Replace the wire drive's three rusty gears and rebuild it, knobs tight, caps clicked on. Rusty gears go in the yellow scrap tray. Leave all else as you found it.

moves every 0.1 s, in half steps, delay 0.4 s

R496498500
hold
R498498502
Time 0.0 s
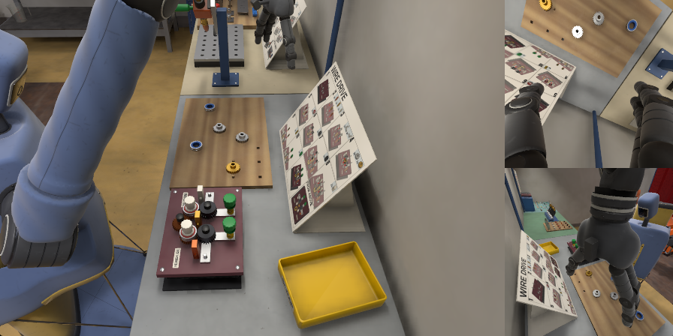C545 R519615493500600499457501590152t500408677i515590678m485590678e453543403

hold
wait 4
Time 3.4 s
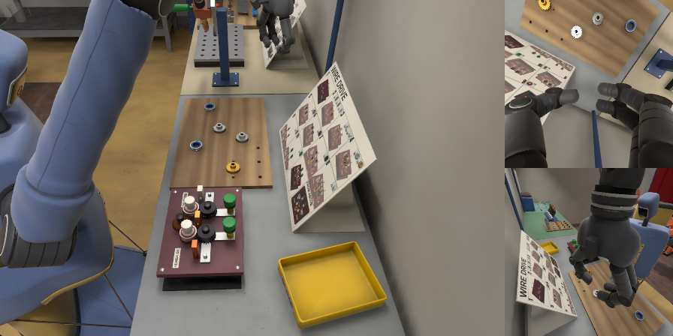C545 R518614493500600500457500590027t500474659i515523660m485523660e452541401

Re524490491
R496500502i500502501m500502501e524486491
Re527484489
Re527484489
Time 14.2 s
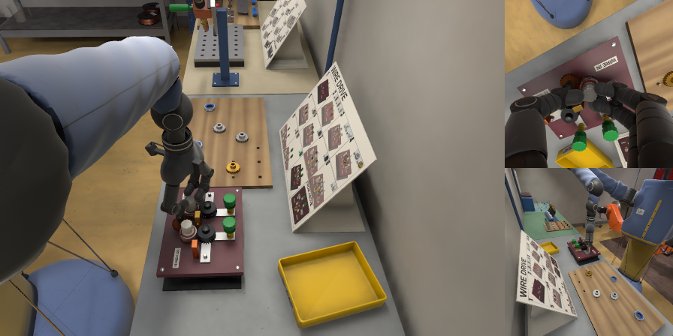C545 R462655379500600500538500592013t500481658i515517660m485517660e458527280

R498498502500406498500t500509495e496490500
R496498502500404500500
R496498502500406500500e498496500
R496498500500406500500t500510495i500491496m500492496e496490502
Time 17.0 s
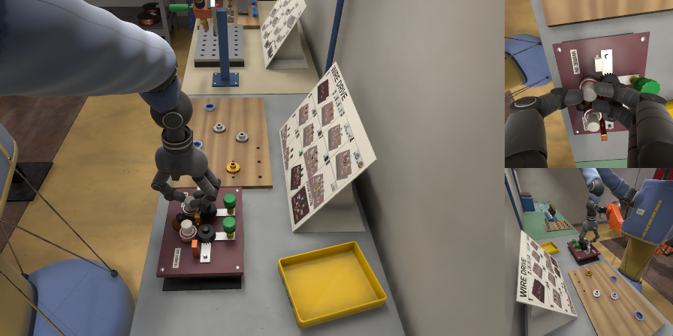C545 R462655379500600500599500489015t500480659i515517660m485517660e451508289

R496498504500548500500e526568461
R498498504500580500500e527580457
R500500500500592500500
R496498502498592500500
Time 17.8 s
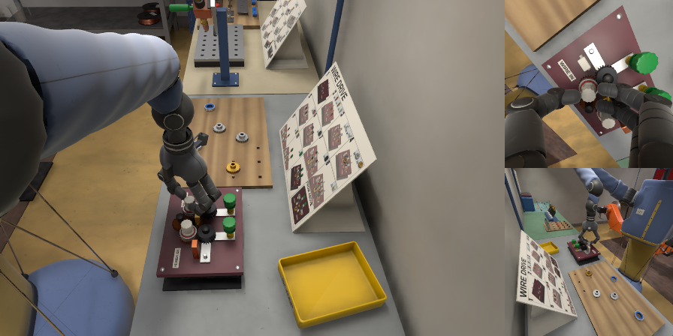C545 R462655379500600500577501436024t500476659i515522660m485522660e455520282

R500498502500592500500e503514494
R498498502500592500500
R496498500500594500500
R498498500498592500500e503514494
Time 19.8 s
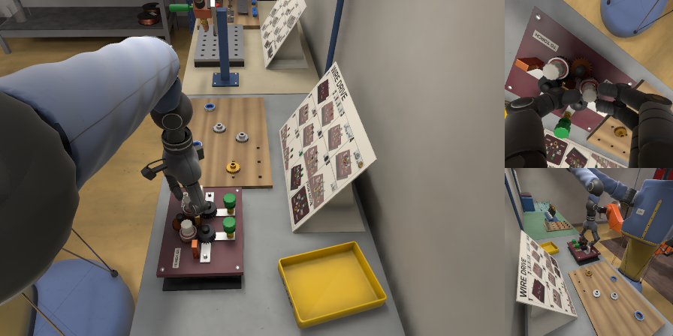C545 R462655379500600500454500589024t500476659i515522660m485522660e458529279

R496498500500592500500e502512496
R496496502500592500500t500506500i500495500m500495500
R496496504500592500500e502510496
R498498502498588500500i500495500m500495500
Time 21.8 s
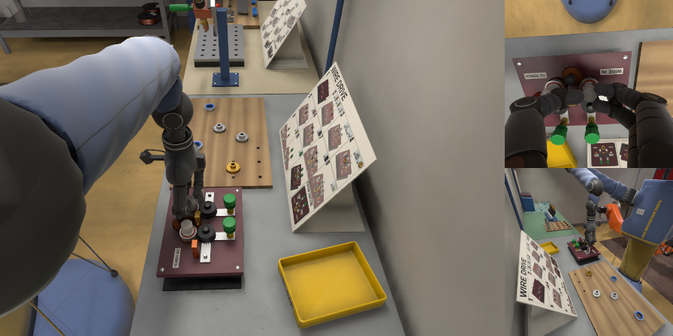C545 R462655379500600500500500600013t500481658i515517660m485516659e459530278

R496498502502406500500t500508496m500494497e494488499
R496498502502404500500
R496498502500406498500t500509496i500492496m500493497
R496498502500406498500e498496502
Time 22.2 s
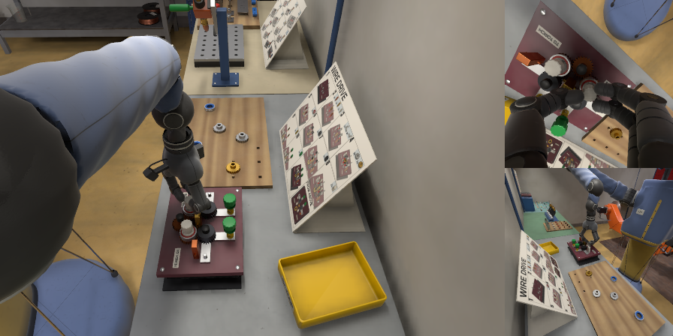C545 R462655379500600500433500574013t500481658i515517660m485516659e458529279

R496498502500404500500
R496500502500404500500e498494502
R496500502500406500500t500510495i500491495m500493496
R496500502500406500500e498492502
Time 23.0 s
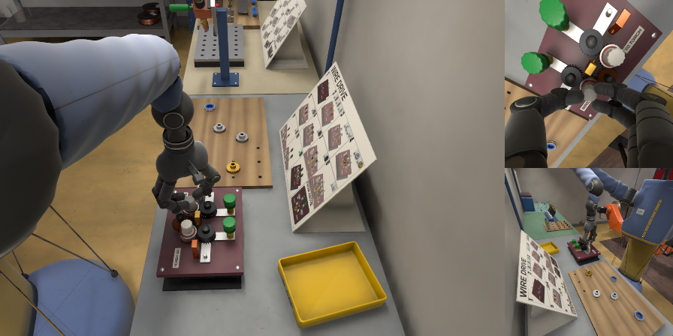C545 R462655379500600500419500442013t500481658i515517660m485516660e457524281

R496500500500404500500e496492500
R498500500502404500500
R498500500502406500500e496492500
R498500500500406500500
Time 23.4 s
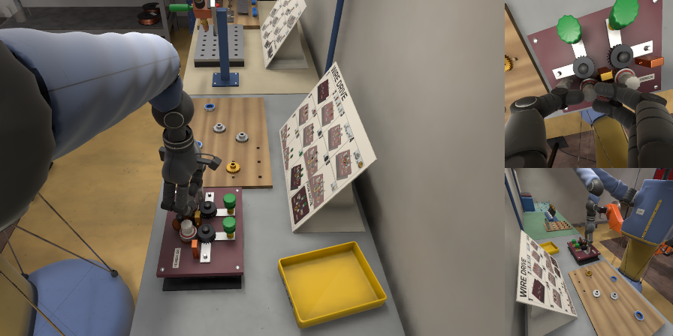C545 R462655380500600500478500402013t500481658i515517660m485516660e456522282

R498500502500406498500
R498500500500406500500e496494500
R498500500500406500500t500505498i500495498m500496498
R498500500500404500500t500501500i500499500m500499500e496492502
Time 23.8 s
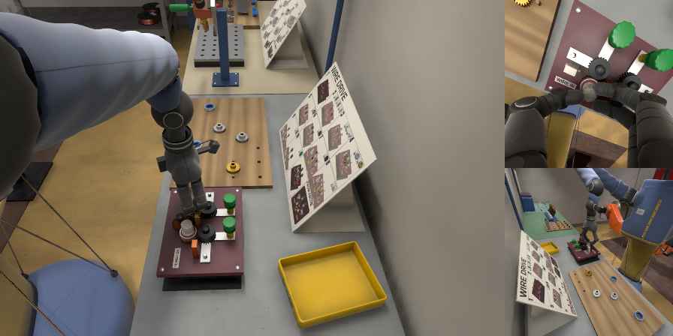C545 R462655379499600500549500413013t500481658i515517660m485516660e455519283

R498500502500424500500t500498500i500502500m500502500
R498500502500462500500t500497500i500503500m500503500
Rt500495500i500505500m500504500
hold
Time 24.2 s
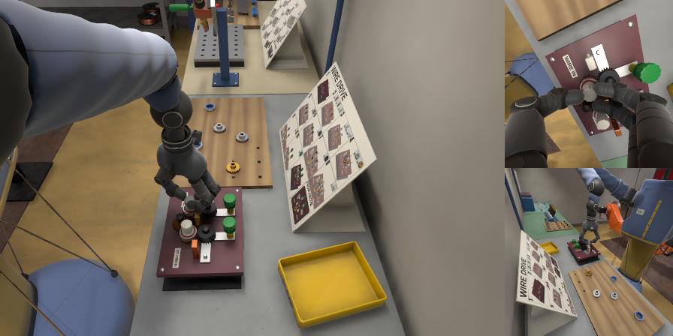C545 R461655379500600500595500468013t500481658i515517660m485516660e454516285

Rt500498500m500503500
R496496500500500500500
R498496500500504500500
R498498502500536500500
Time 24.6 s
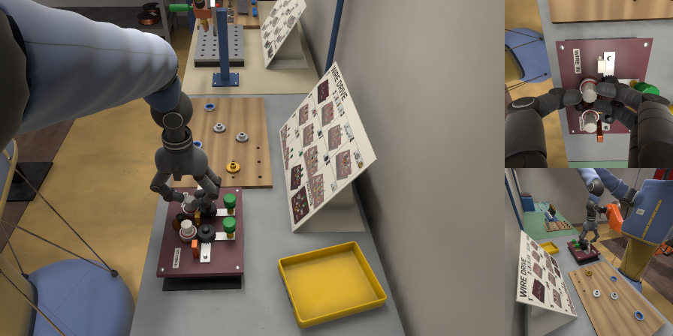C545 R462655379500600500600500493021t500477658i515521660m485520660e454515285

R498498502500574500500e503512494
R498498502500592500500
R498496502500594500500
R498498502500594500500e503514494
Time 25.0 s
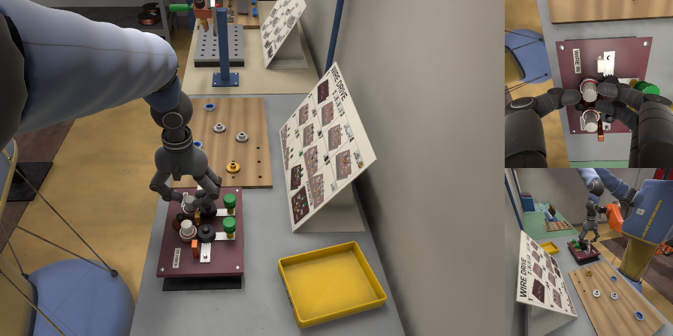C545 R462655379500600500599500488024t500476658i515522660m485522660e454515285

R498498502498594500500
R498496502498596498500
R498498502500596498500e505516489
R498498502500594500500
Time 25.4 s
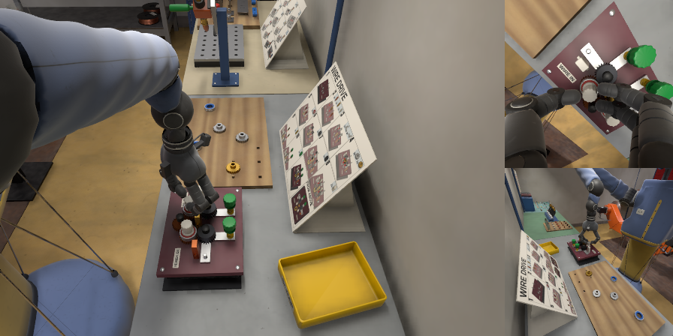C545 R462655379499600500569501428024t500476658i515522660m485522660e455518283

R498498500500594500500e503514492
R498498500500594500500
R498496502500594500500e501512492
R498498502498594500500
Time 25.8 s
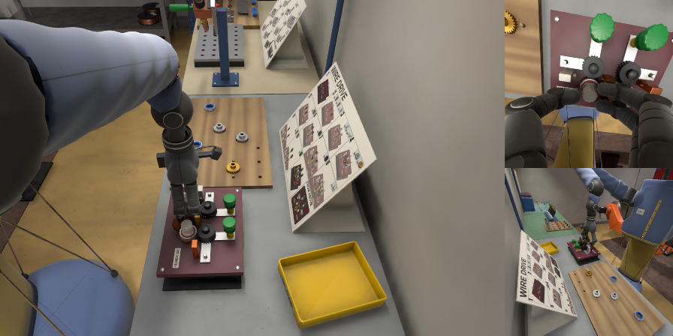C545 R462655380500600500503500400024t500476658i515522660m485522660e456520283

R498498500498594500500
R498498500500596500500e503516488
R498498500500596500500
R498496500500594500500e501512492
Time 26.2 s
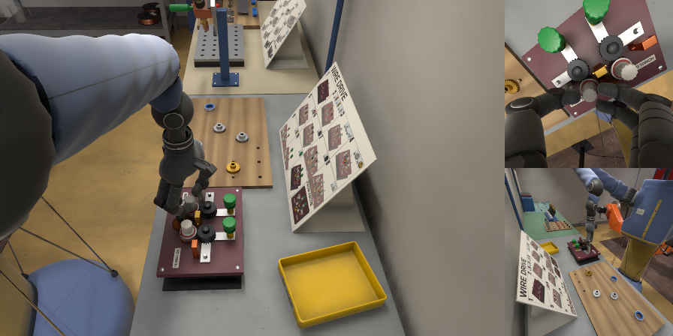C545 R462655380500600500436500423024t500476658i515522660m485522660e456522281

R498498500500594500500
R496498500498594500500
R496498500498594500500e504512496
R498498500500594500500
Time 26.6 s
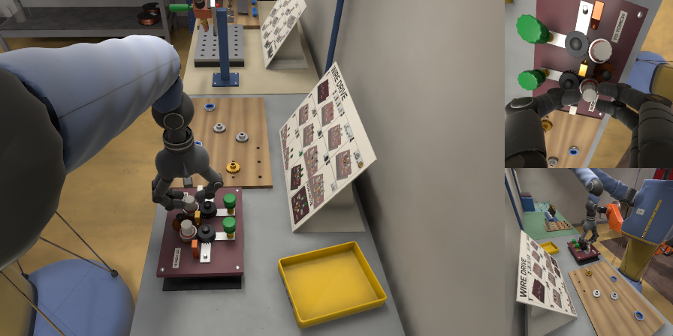C545 R462655379500600501401500486024t500476658i515522660m485522660e457525280

R498496502500594500500e501512494
R496498500498594500500
R496496502498594500500e504512496
R496498502500594500500
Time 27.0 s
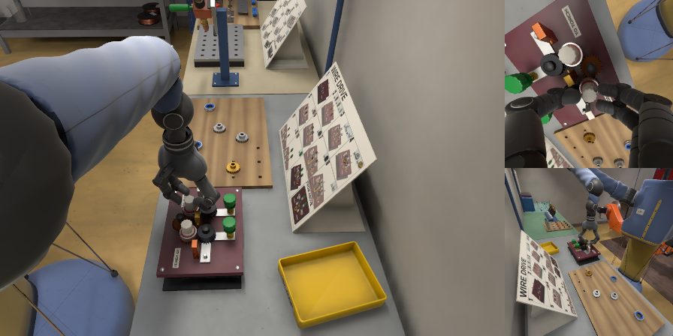C545 R462655379500600500417500555024t500476658i515522660m485522660e458527279

R496498500500594500500e501512492
R496498500500596500500
R498496502500596500500e502510496
R498498502498594500500
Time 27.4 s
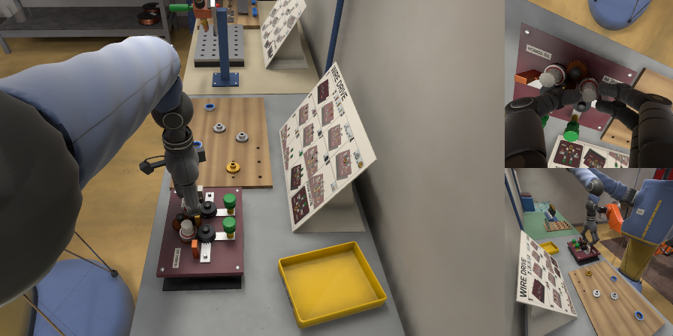C545 R462655379500600500474500597024t500476658i515522660m485522660e458529279

R496498502498594500500t500506501i500495500m500495501
R496498502500594500500e499510494
R496498500500576498500t500505500i500495500m500495500
R496496502500538498500t500500499i500499499m500499499
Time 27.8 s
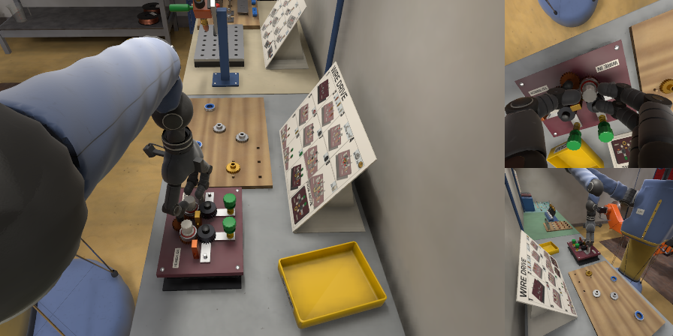C545 R462655379500600500546500589024t500476658i515522660m485522660e459531278

Rt500502497i500498498m500498498
Rt500506496i500495497m500495497
Rt500505497i500497498m500496498
R498498502500482500500t500506498i500496499m500495498
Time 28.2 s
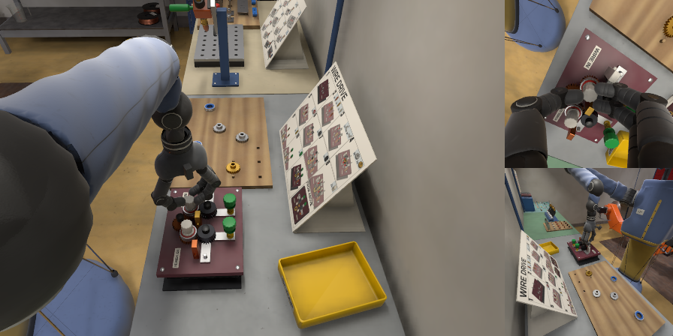C545 R461655379500600500589500546014t500481659i515518660m485517660e459533278

R498496502500444500500t500507497i500495498m500494497
R498496502500414500500t500508496i500494497m500493497e498496498
R498498502500404500500t500509495m500493496
R498498502500404500500t500510495i500492496m500491496e498496500
R498498502500404500500
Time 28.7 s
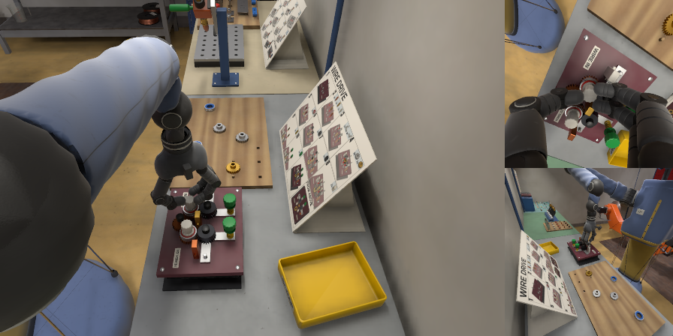C545 R462655379500600500586500550014t500481658i515517659m485517660e459533278

R498498502500404500500e496492500
R498498502500404500500
R498498502500404500500e498494500
R498498502500404500500
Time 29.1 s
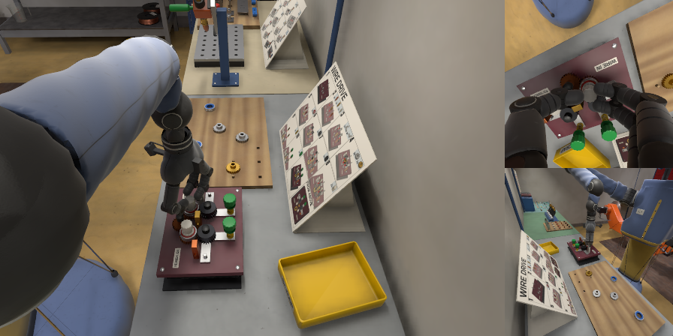C545 R462655379500600500536500593013t500481658i515516659m485517660e459531278

R498498504500406500500e498494500
R498498504500406500500
R498498504500404498500e498494500
R498498504500404500500
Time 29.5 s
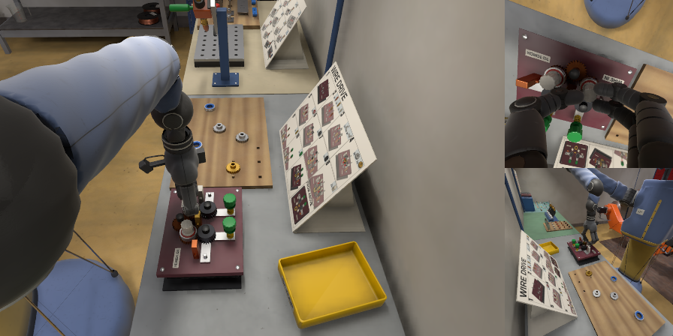C545 R462655379500600500464500593013t500481658i515516659m485517660e458529279

R498498504500406500500e498492500
R498498504500406500500
R498498504500404500500e498492500
R496498504502404500500
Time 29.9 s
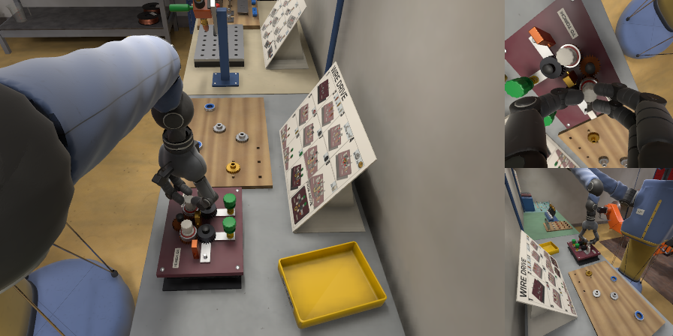C545 R462655379500600500411500545013t500481658i515516659m485517660e458527279

R496498504502406498500e496492500
R496498502500406498500
R496498502500406500500e496492504
R496498502500406500500
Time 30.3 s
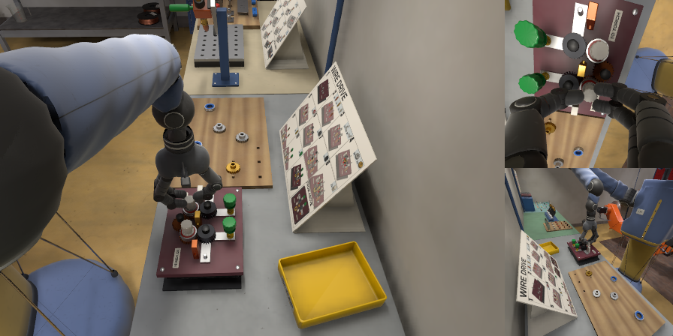C545 R462655379499600500403499474013t500481658i515517659m485517660e457525280

R496498502500404500500
R496500502500406500500e498492502
R496500502502406500500
R496500502502406500500e496492500
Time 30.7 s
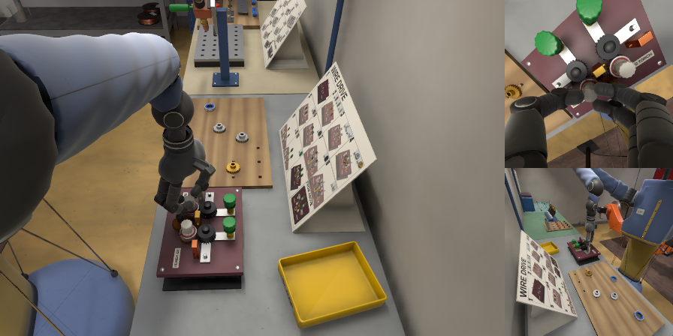C545 R462655379500600500445500417013t500481658i515517659m485517660e456522282

R496500500500404500500
R496500500500404498500
R496500500500406500500e498496498
R496500500500406500500t500507497i500493496m500493496
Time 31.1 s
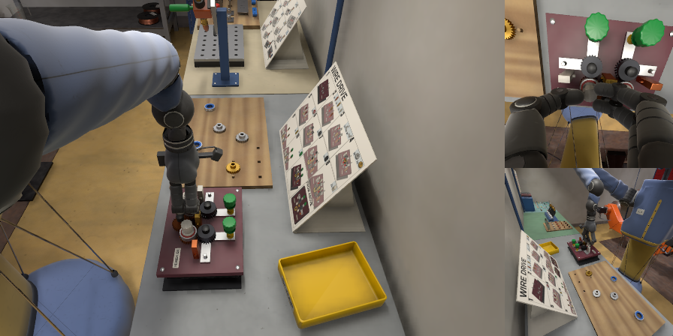C545 R462655380499600500515500401013t500481658i515517659m485517660e456520283

R496500500500406500500t500502499i500498499m500497499e496492500
R498500500502410500500t500499500i500501500m500501500
R498500500500442500500t500498500i500502500m500502500
R498500500500480500500t500496500i500504500m500504500
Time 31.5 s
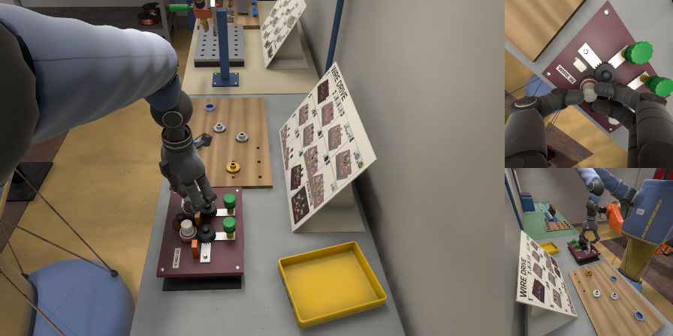C545 R462655379500600500577500436013t500481658i515517659m485517660e455517284

Rt500496500i500504500m500504500
hold
R496496502500500500500m500502500
Rt500500501i500501501
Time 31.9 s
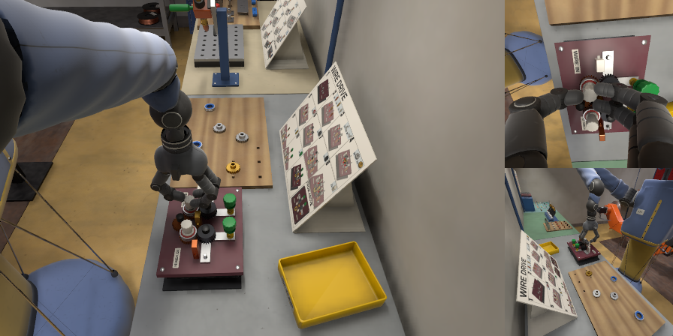C545 R461655379500600500600500492015t500480658i515517659m485518660e454515285

R498496502500518500500e507522487
R498498502500556500500e514542478
R498500500500584500500
R498498502500592500500
